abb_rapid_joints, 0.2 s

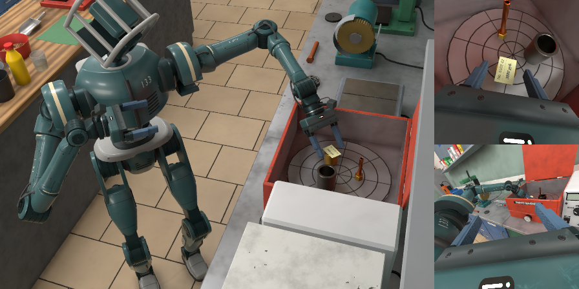R joints 46 32 -25 144 -94 54 9, 284 13 362, 8 99 -8, 99 -8 -7, 110. L joints 57 98 -66 105 -100 36 18, 477 529 144, 71 4 -70, 6 -100 1, 72. Torso joints 432. Camera 1398 -199 1254, -69 26 -68, 42 90 -8
T_ROB_R: MoveAbsJ [46.3,32.3,-25.4,143.8,-93.6,54.4,9.2], vmax, fine, tool0;
T_ROB_R: g_MoveTo 110.0;
T_ROB_L: MoveAbsJ [56.8,98.1,-65.8,104.6,-100.3,36.2,17.7], vmax, fine, tool0;
T_ROB_L: g_MoveTo 71.6;
Set_torso [431.6];

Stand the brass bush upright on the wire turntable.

T_ROB_L: MoveAbsJ [58.6,103.3,-63.0,110.0,-97.8,38.5,18.4], vmax, fine, tool0;
